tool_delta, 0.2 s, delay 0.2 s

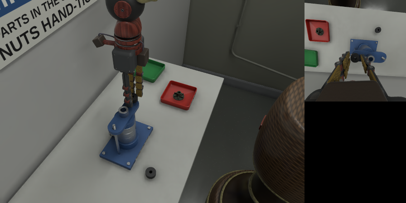R -58 495 485, -1 100 -1, -30 -1 -95, 38. Camera 670, 0 73 68, 100 0 0

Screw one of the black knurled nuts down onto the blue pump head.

R500500500500500497488
